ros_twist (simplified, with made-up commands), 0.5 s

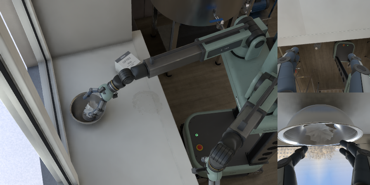R 899 75 1079, 80 23 -56, -28 96 0, 85, tips 0 -52 146, 12 50 146, -12 50 147. L 439 545 1237, 0 0 -100, 0 -100 0, 126, tips 0 75 145, 12 -74 147, -12 -74 147. Camera 764 910 2535, -7 -52 -85, -99 13 0

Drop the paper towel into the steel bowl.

right_twist: {linear: {x: -0.022, y: -0.007, z: 0.038}, angular: {x: 0.00, y: 0.00, z: 0.00}}
right_gripper: {position: 0.109}
right_thumb: {thumb_x: 0.000, thumb_y: -0.034, thumb_z: 0.000}
right_index: {index_x: 0.000, index_y: 0.031, index_z: 0.000}
right_middle: {middle_x: 0.000, middle_y: 0.031, middle_z: 0.000}
left_twist: {linear: {x: 0.000, y: 0.000, z: 0.000}, angular: {x: 0.00, y: 0.00, z: 0.00}}
left_gripper: {position: 0.126}
left_thumb: {thumb_x: 0.000, thumb_y: 0.000, thumb_z: 0.000}
left_index: {index_x: 0.000, index_y: 0.000, index_z: 0.000}
left_middle: {middle_x: 0.000, middle_y: 0.000, middle_z: 0.000}
